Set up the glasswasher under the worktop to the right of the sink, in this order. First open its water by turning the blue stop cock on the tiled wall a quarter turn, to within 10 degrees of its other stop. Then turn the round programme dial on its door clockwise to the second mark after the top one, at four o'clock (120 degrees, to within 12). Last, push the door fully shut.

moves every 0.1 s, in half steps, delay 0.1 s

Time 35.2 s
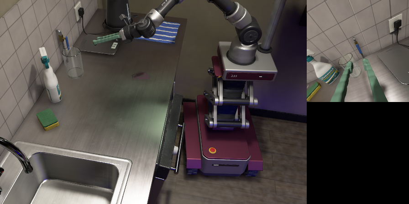C545 R438715570411544515529526592032e562646609

R612506428483510476500e529478458
R612510424485510478500e521488455
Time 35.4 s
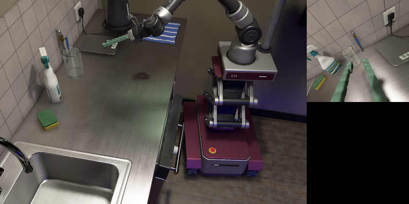C545 R451715562416552515534530589032e566642607

R609512420486510482500e514496450
R607518418486508482504e509504444
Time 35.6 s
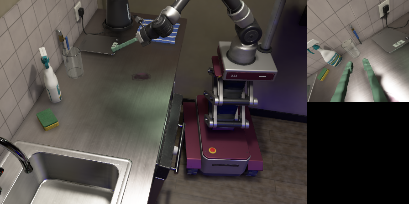C545 R463717554421559515539532586032e570640605

R603520417488508485500e503510439
R602526415490510487507e496518432
